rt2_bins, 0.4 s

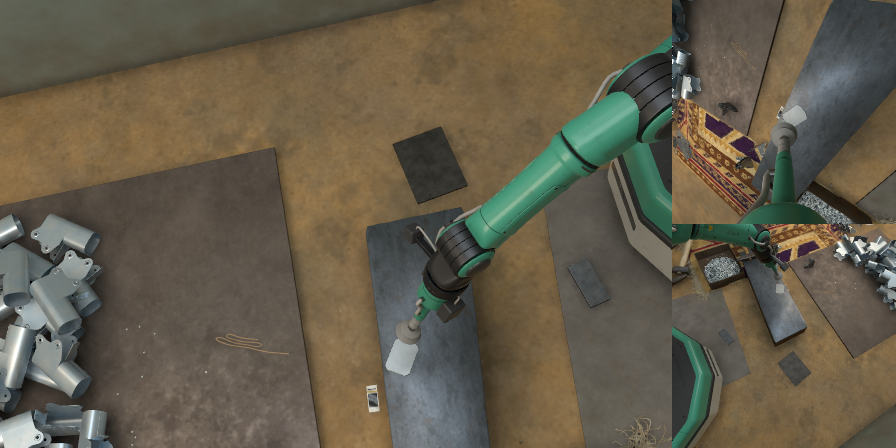R 717 208 212, 38 12 -92, -83 -40 -39, 40. Camera 714 606 1598, 6 -41 -91, -98 16 -14

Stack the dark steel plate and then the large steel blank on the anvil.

0 130 128 125 127 130 128 0
